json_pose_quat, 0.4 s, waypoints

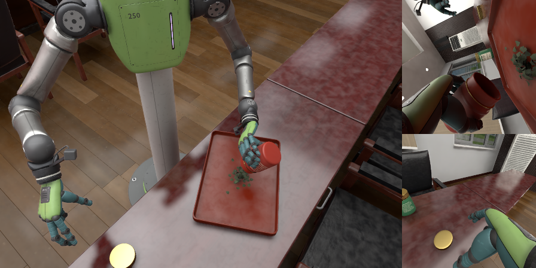R 574 -323 938, 21 40 -89, 89 -45 0, 96, tips 15 -10 124, 24 103 125, 6 104 125, -10 41 66, -21 39 60. L 509 255 895, 93 30 -22, -36 89 -27, 70, tips 17 -4 124, 21 -88 125, 4 -89 125, -13 -89 121, -28 -86 109. Camera 998 -115 1696, -62 20 -76, 30 95 0
{"right": {"position": [0.574, -0.323, 0.938], "rotation": [0.121, -0.829, -0.509, -0.201], "gripper": 0.096, "thumb": [0.015, -0.010, 0.124], "index": [0.024, 0.103, 0.125], "middle": [0.006, 0.104, 0.125], "ring": [-0.010, 0.041, 0.066], "little": [-0.021, 0.039, 0.060]}, "left": {"position": [0.509, 0.255, 0.895], "rotation": [0.625, -0.229, 0.746, 0.010], "gripper": 0.070, "thumb": [0.017, -0.004, 0.124], "index": [0.021, -0.088, 0.125], "middle": [0.004, -0.089, 0.125], "ring": [-0.013, -0.089, 0.121], "little": [-0.028, -0.086, 0.109]}}

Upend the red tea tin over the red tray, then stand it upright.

{"right": {"position": [0.574, -0.324, 0.938], "thumb": [0.015, -0.010, 0.123], "little": [-0.022, 0.039, 0.059]}, "left": {"position": [0.515, 0.268, 0.867], "rotation": [0.504, -0.374, 0.769, -0.119], "gripper": 0.056, "thumb": [0.018, -0.048, 0.116], "index": [0.020, -0.064, 0.123], "middle": [0.004, -0.076, 0.124], "ring": [-0.012, -0.084, 0.121], "little": [-0.027, -0.084, 0.110]}}
